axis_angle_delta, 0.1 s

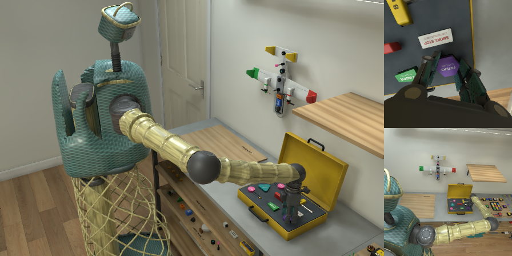R 742 -552 73, -1 0 -100, -18 -98 0, 44. Base. Camera 80 -1703 1188, 17 87 -46, 98 -20 -2

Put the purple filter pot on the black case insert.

position: 0.0 0.0 0.0; gripper: 5.4
base: 0.0 0.0 0.0
